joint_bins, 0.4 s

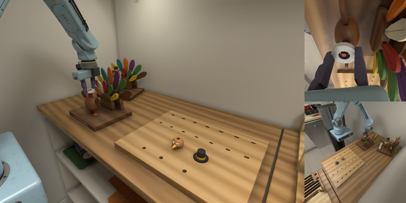R joints -19 32 7 109 -18 46 93, 497 196 142, 0 -1 -100, 97 25 0, 38. Torso joints 574. Base. Camera 145 -482 363, 69 62 -38, 66 -75 -1

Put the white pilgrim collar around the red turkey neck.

127 135 126 131 130 116 132 0 128 128 128 128
